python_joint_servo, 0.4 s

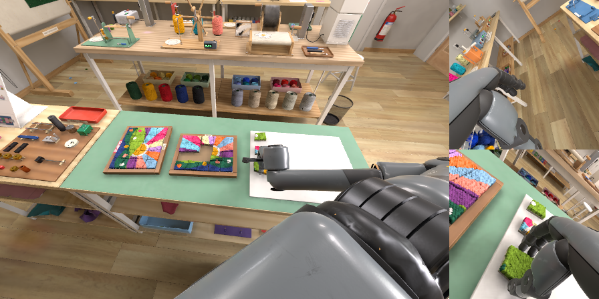R joints -25 76 -23 131 7 -68 101, 386 -386 30, -1 1 -100, 75 -66 -1, 48, tips 17 14 123, 26 77 124, 6 79 125, -13 41 64. L joints -13 107 14 123 68 -89 102, 483 477 309, 0 1 -100, -39 -92 0, 96, tips 17 13 122, 29 -106 123, 6 -107 125, -18 -107 121. Torso joints 682. Base. Head -31 50. Camera 116 -40 632, 54 -33 -77, -52 -85 0
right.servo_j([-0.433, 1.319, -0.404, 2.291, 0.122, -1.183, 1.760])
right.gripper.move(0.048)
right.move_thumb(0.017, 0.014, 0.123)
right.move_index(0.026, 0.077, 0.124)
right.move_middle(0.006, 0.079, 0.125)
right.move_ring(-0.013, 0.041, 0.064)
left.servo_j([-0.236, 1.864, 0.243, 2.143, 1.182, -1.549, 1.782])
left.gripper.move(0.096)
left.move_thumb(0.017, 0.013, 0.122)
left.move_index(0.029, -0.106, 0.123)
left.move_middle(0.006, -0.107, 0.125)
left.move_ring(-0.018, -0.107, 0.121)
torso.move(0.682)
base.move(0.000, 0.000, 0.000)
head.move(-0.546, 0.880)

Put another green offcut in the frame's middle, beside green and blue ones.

right.servo_j([-0.438, 1.377, -0.354, 2.345, 0.172, -1.164, 1.695])
right.gripper.move(0.032)
right.move_thumb(0.018, 0.024, 0.123)
right.move_index(0.026, 0.071, 0.124)
right.move_middle(0.006, 0.072, 0.124)
right.move_ring(-0.013, 0.041, 0.060)
left.servo_j([-0.235, 1.868, 0.241, 2.142, 1.185, -1.546, 1.783])
